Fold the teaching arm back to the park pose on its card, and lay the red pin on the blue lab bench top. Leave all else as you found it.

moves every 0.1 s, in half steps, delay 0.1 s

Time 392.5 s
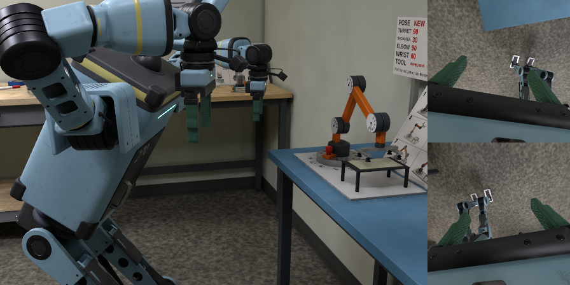C516 R493563483500600499482499402110e423514450 L537596668499600500482500402110e477545716

hold
B504502506
B512507521
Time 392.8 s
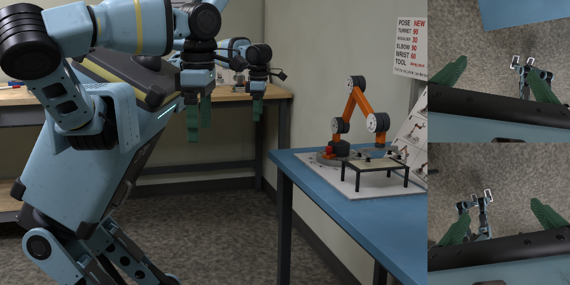C516 R493562484500600499482499402110e424514450 L536596669499600500483500401110e477545717

B523513539
B532517552
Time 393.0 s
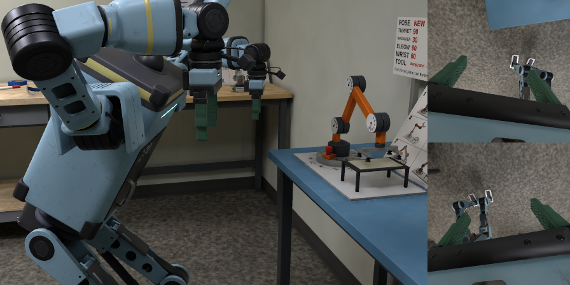C516 R503562489501600500488500401110e436514452 L536595676499600500488500401110e474545721

B536519558
B533518554
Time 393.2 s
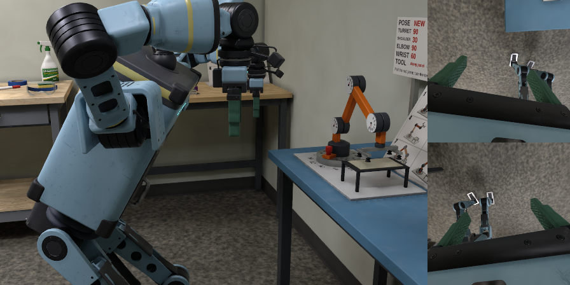C516 R520563499500600499496499400110e455514456 L537596688499600500497500400110e470545727

B525515543
B514508524
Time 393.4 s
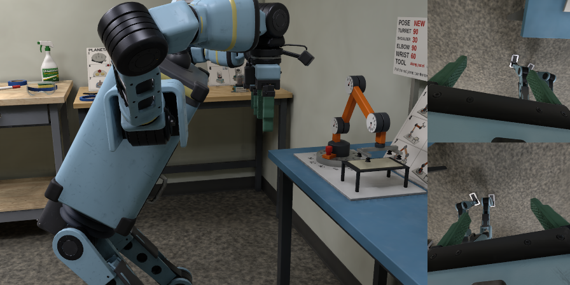C516 R532563508500600499503499400110e471514461 L536596698499600499504499400110e466545732

hold
hold
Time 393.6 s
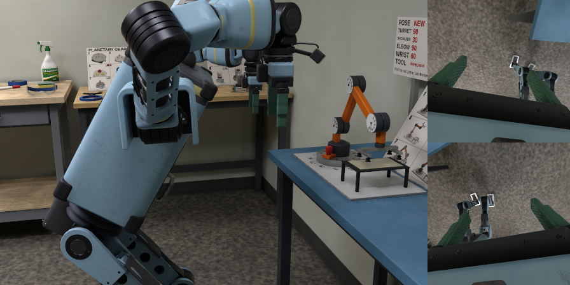C516 R535563511500600499505499400110e474514462 L535596701499600499505499400110e466545734

hold
hold
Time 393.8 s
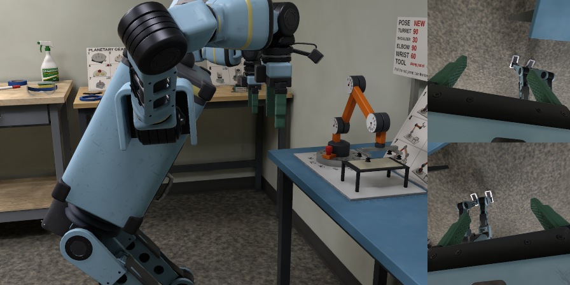C516 R533563509500600500505500400110e473514462 L534596699499600500505500400110e466545733

hold
hold
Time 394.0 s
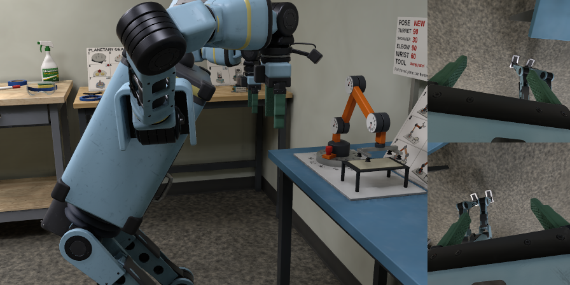C516 R533563510500600499505499400110e473514462 L535596700499600500505500400110e466545733

hold
hold
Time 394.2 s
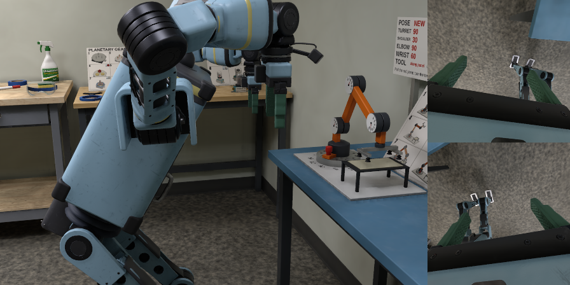C516 R533563510500600499505499400110e473514462 L535596700499600500505500400110e466545733

hold
R507518471501498488472 L503522508501496490460
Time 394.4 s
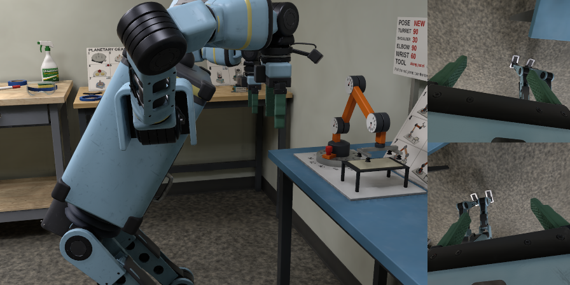C516 R533563510500600499505499400110e473514462 L535596700499600500505500400110e466545733

R515536439503498476500 L506542517504494478460
R517544436505496474500 L509544511505494474460
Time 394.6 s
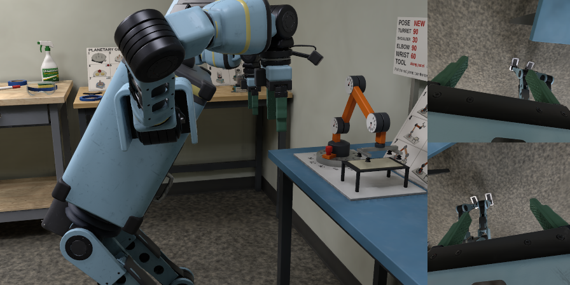C516 R535566503509600501505500400093e470523455 L535601702507600501507500400092e463556736

R520538452503496476500 L511534505504494478460
R523536460503498476500e495606457 L513532506504494480460e500612496
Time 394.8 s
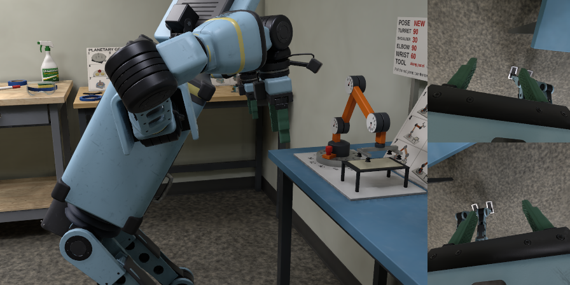C516 R537571498517598503507501400082e469535450 L537604702515599502509501400063e463572736

R524534466503498476500e504616464 L511528507504494482472e491582491
R525530479502496480500e511598477 L510522503504494484500e489556491
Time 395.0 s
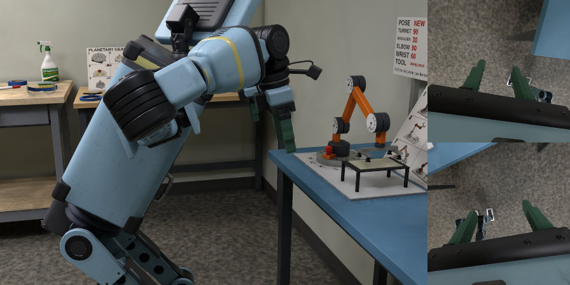C516 R539575494526597504508502400082e469548446 L538607703522597504512501401035e463581735

R525526491500496482500e497550490 L510516497504496484500
R525524495500498484500e474502499 L513516495504496484500
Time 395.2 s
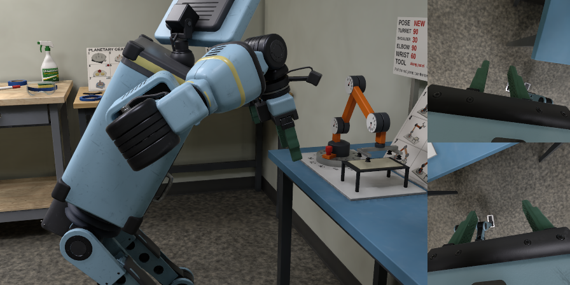C516 R542578493532595505510502400082e469554444 L539609702528596506513502401035e462586734

R523524497502498482500e459478505 L513516495504496486500
R533530508504498478500 L522516486504496482500
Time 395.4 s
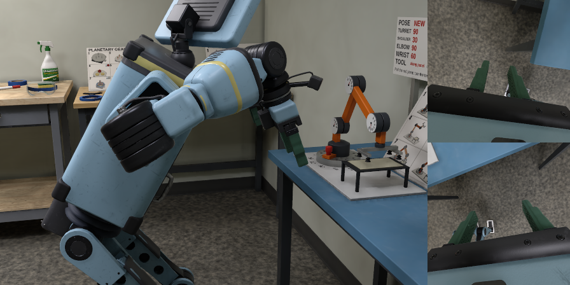C516 R545580492538592506510502401082e465552445 L541611702533594507515502401035e461589733

R554538524506496468500 L533516472505494472500e501524492
R565542544506496466500 L543514455505492470500e519522492
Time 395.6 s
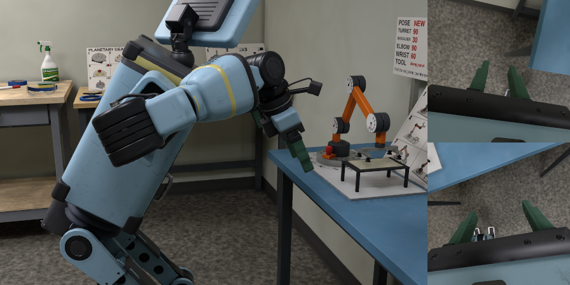C516 R550584494548588508512502401082e464552445 L544613699541590510517503402035e461591733

R563536562506496468500 L549508443505492472500e543524491
R562528572505496470500 L550502433505492474500e562540483
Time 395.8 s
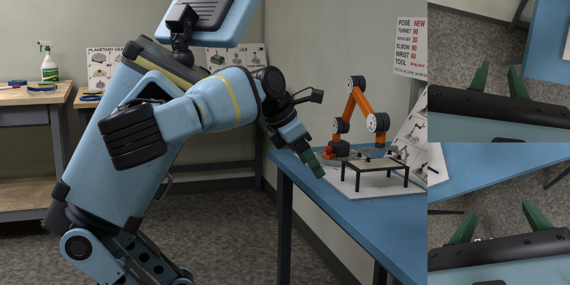C516 R557589501557581510514502401082e469556444 L549614693550586513521503402035e465593732

R560524577505496474500 L549500427503494476500e579558465
R559520585505498476500 L549496421502496480500
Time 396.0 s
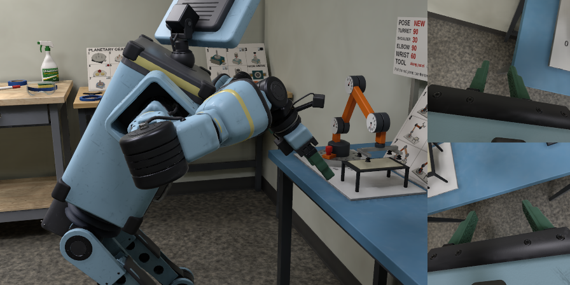C516 R563591509564575512516502401082e480567445 L554614685557580516524502403035e474600728

R556516589504498478500 L548494417502496484500
R556512593502498478500 L546490413502496484500e599538443
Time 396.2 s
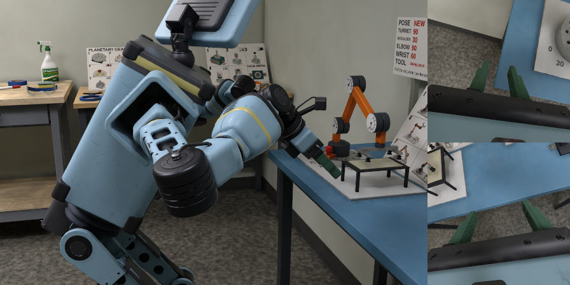C516 R570593519570570514517503401082e493581449 L559613677562577517525502403035e485607722

R552510594502498480500e603574566 L544490414502498486500e593522444
R549508596504498482500e595556571 L542490416501498488500e588522434
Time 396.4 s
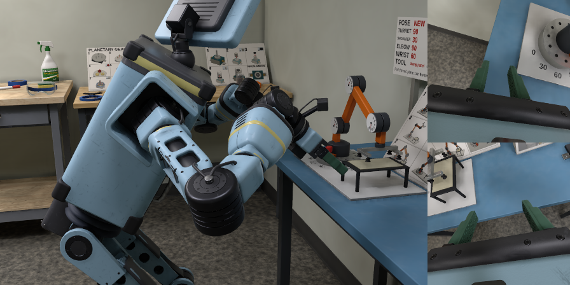C516 R575595529575565515518502402082e505589456 L564612667566573519526501404035e495609716

R547506596504498484500e586550578 L540490414501498490500e583524423
R547506596504498484500 L540490414501498490500e576518420
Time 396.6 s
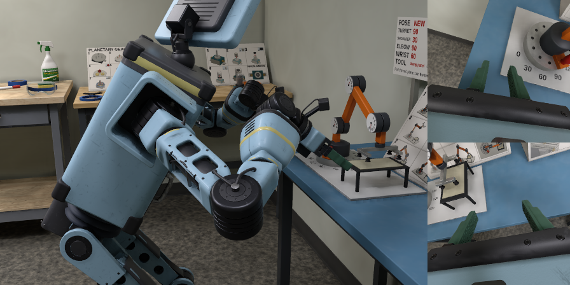C516 R581596539578560516518502402082e514595465 L569611658568570520528501404035e504612707

R547506598504498486500 L538490414503498492500e572510420
R545504598502498486500 L538490414501498492500e567496425
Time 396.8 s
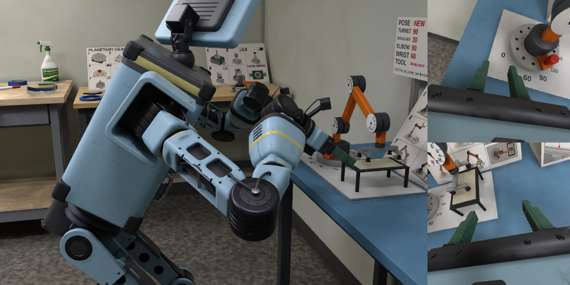C516 R586596550581556517519502402082e522599474 L573610649570568521528501404035e512613699

R543502596502498486500 L538488414501500494500e567472439
R543502600503498488500 L538488412501500494500e567456445
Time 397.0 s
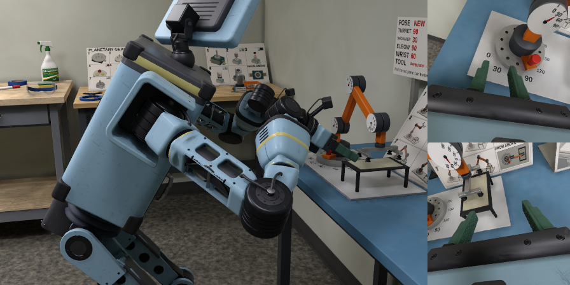C516 R591597560584552518520501402082e528602484 L577608640572566522529501404035e519610692

R543504600503498488500e547496580 L536488412e561456441
R536502589501498490500e548458554 L531492423500500496500e547468441
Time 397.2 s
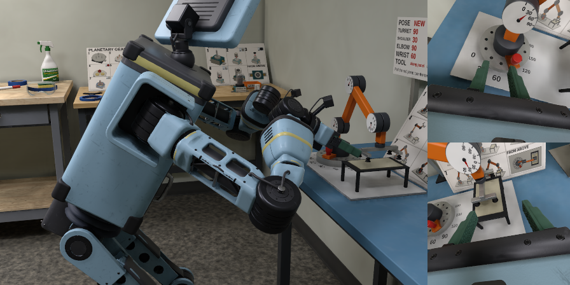C516 R596597571586548519521501402082e533602493 L581607630573565523530500404035e526605685

R521502547501500494500e530458522 L517496456
R507500511e510480501
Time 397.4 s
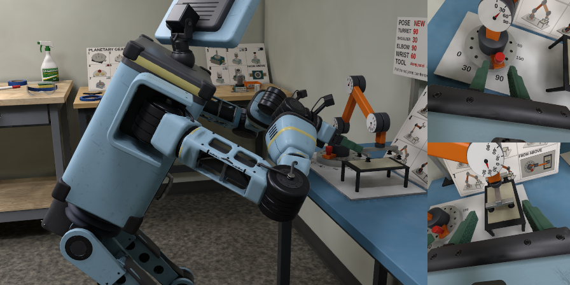C516 R598597578587545518520501402082e537597496 L584607625573564523530501405035e529603680

hold
hold
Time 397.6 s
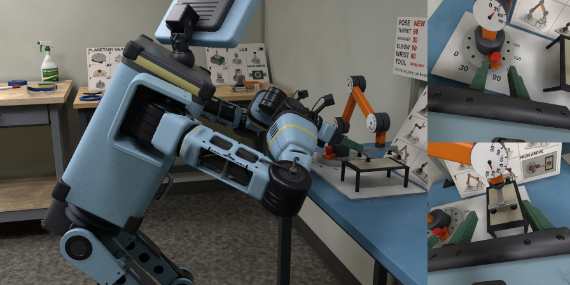C516 R598597578587545519520501402082e537597496 L583607624573564523530500404035e529604680

hold
hold
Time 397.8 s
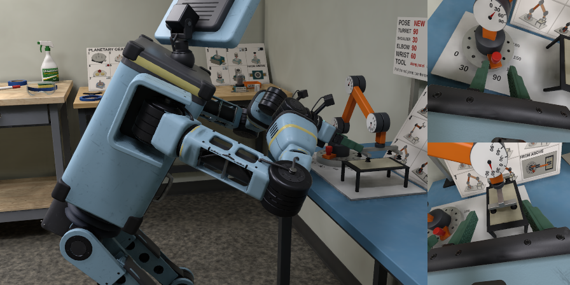C516 R598597577587545519521501402082e537597496 L583607625573564523529500404035e529604680

R500502498
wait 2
R524520503e504484496 L515518510
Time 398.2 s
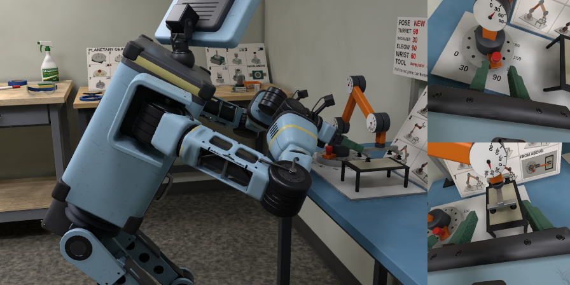C516 R598597577587545519521501402082e537597495 L583607624573564523529500404035e529604681

R548538505498502500500e511466495 L528536519
R552536504e512468501 L532538520
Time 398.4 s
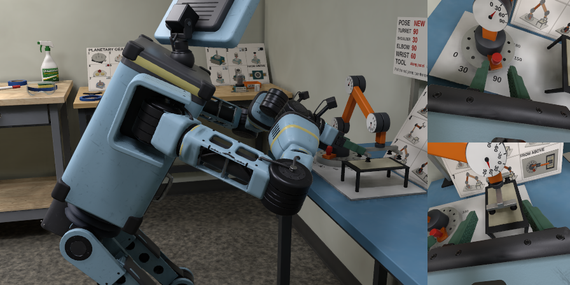C516 R603601578587545518520500402082e538593495 L586610626573564523529500404035e528605683

R544526505e511480509 L527530513
R534520506e509488509 L521520508
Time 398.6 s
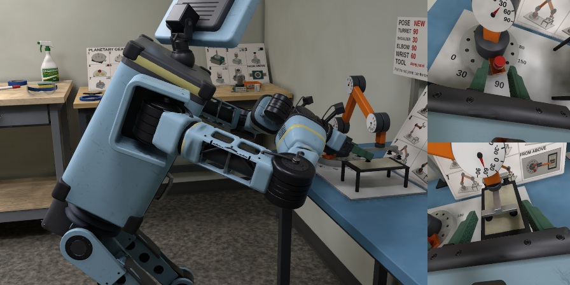C516 R608605578587545517519500402082e539591496 L589614628573564523529500404035e527606684

R523512507e507492511 L517514506
R512506503 L510508503
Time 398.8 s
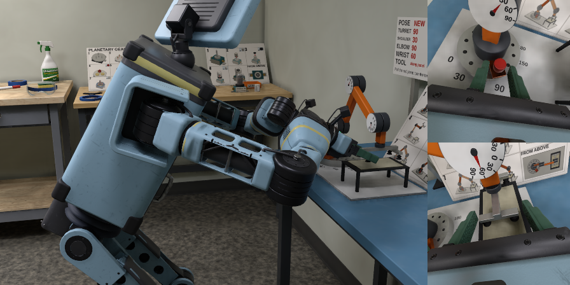C516 R611606579587545517519500402082e540590496 L591615629573564523529500404035e526606684

R504502500
hold
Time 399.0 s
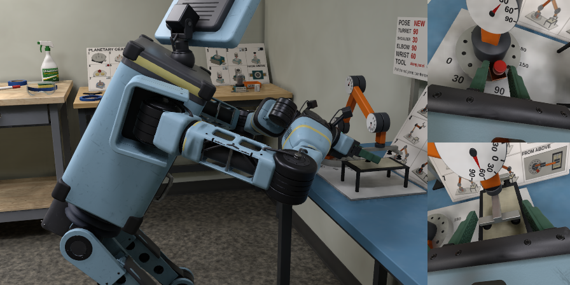C516 R611606579587545518520500402082e540590497 L592616629573564523529500404035e526606684

R500498500500500500460 L500500500500502500465
R500500500500500500460
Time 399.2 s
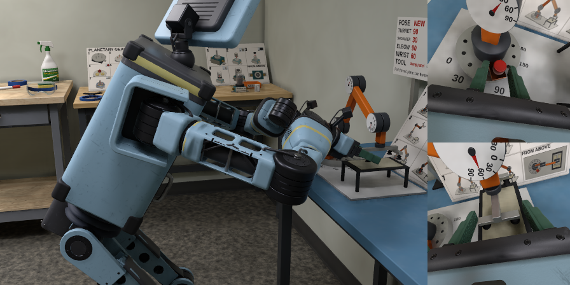C516 R611606579587545518520500402080e540590497 L592616629573564522529500404035e526606684

R500500502500500500460
R500500500500500500460
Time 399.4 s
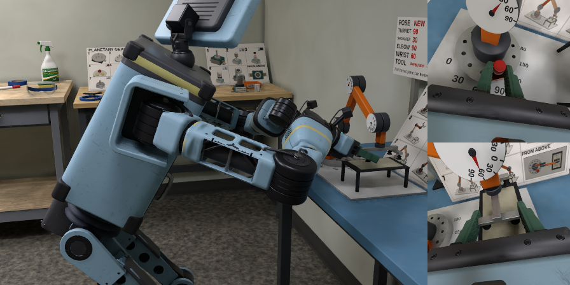C516 R611606579587545518520500402064e540590497 L592616629573564522529500404021e526606685

R500500500500500500490
R500500500500500500490
R500500500500500500490
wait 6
R500500502
hold
hold
R498484500492500499500 L500492500
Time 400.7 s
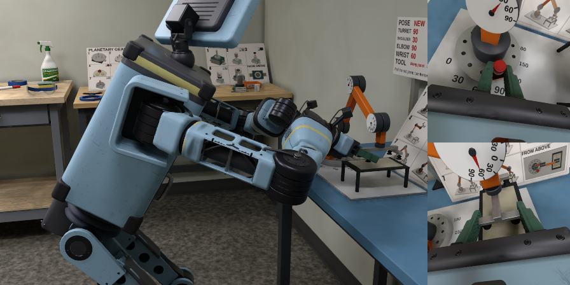C516 R611606579587545517519500402064e540590497 L592616629573564522529500404020e526606685

R498466498484500496500 L500484500
R500442500477498493500 L498476500
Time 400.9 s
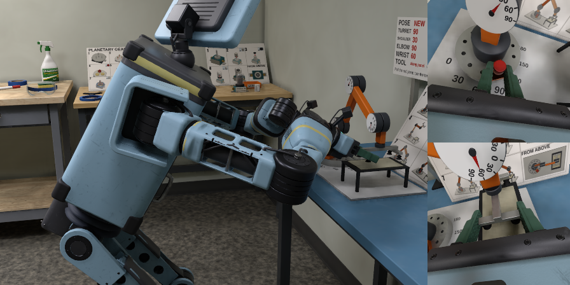C516 R612605578587546515518497402064e541588497 L592615629573564522529500404020e527605684

R497426506473496493500 L498472500
R497418510469496490500 L500472500
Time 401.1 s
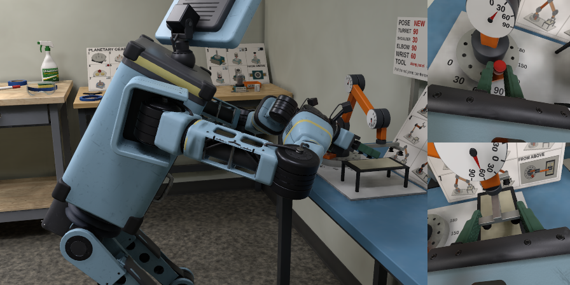C516 R612600577588546511518488402064e543583499 L592612628573564522529501404020e527604684

R494416515465496490500 L498474502498500500500
R494416519465496490500 L495474506
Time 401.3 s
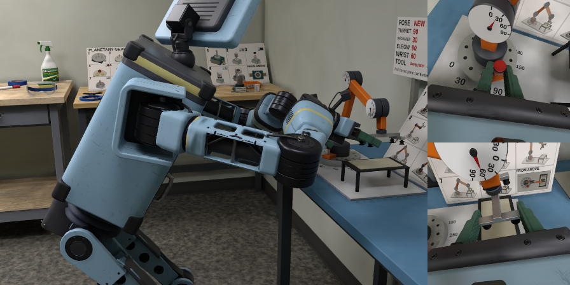C516 R612592578589545506518477404064e545577502 L592609628573564522529500404020e528603684

R493418525467496490500 L491474509
R491428527469496490500e512434538 L484476518
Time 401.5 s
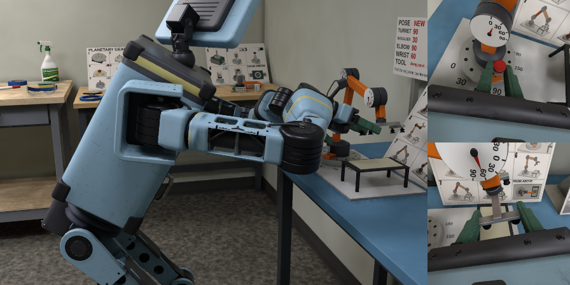C516 R612584579590544501517465408064e547570506 L591606629573564522529500404020e529602684

R491438527473496491500e508432535 L479480526
R491450525479496494500e503442527 L478486530e491492527
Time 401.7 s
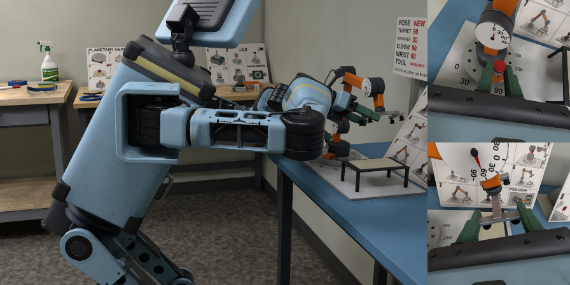C516 R611578581591541496516455412064e548563509 L590604631574564522529500404020e528602686

R493462523485496494500e501452524 L481492526
R494476517490496497500e500470516 L490494515
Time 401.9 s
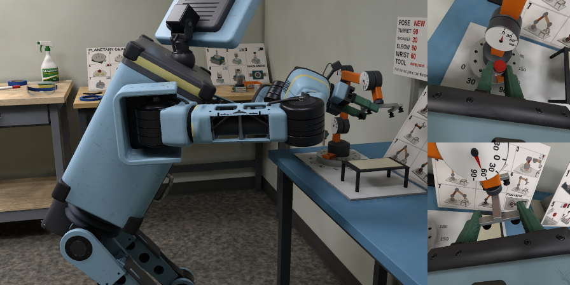C516 R611573582592539493516449415064e548559511 L587603634574564522529500404020e527601689

Re500488504 L497500506
hold
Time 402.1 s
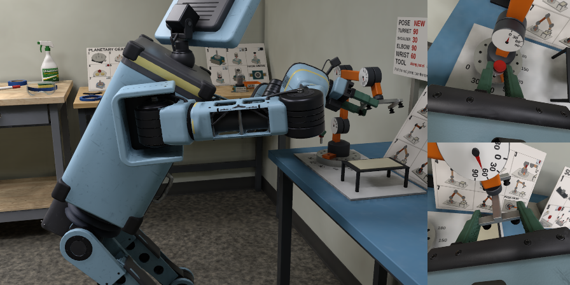C516 R611572582592538492515448416064e548558512 L587602635573564522529500404020e526601689

hold
hold
